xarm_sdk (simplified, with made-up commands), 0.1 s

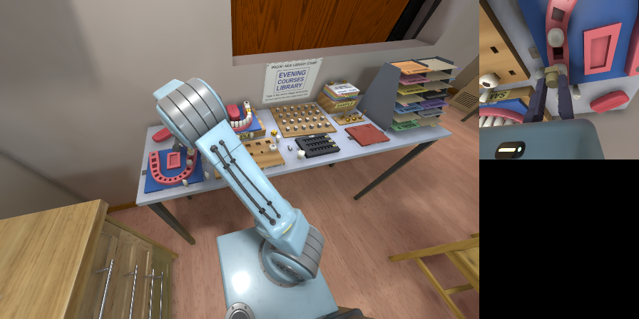R 548 271 1019, 0 0 -100, 0 100 0, 19. Base. Head -14 51. Camera 13 166 1534, 61 -16 -78, -25 -97 0
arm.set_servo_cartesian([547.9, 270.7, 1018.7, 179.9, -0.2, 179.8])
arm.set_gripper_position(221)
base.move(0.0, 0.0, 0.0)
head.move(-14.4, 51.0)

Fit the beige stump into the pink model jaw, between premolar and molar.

arm.set_servo_cartesian([538.7, 279.3, 999.7, 179.9, -0.2, 172.8])
arm.set_gripper_position(151)
